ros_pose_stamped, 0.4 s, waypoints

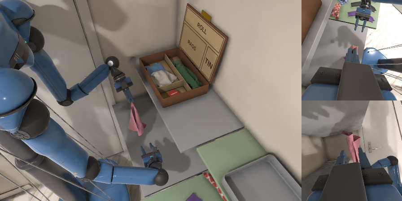R 426 -133 179, 2 93 -37, -100 2 0, 40. L 426 75 348, 16 -67 -72, -99 -11 -12, 2. Base. Camera 303 -669 1196, 20 63 -75, 93 -36 -5
right_pose: {position: {x: 0.4265, y: -0.1334, z: 0.1790}, orientation: {x: -0.581, y: 0.591, z: 0.391, w: 0.400}}
right_gripper: {position: 0.0402}
left_pose: {position: {x: 0.4263, y: 0.0750, z: 0.3482}, orientation: {x: 0.677, y: -0.636, z: 0.312, w: 0.202}}
left_gripper: {position: 0.0019}
base: {forward: 0.0000, left: 0.0000, turn_left: 0.000}

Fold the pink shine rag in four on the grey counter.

right_pose: {position: {x: 0.4270, y: -0.1287, z: 0.1707}, orientation: {x: -0.578, y: 0.582, z: 0.404, w: 0.405}}
left_pose: {position: {x: 0.4261, y: 0.0754, z: 0.3497}, orientation: {x: 0.678, y: -0.638, z: 0.307, w: 0.198}}
left_gripper: {position: 0.0056}
base: {forward: -0.0001, left: 0.0000, turn_left: 0.000}
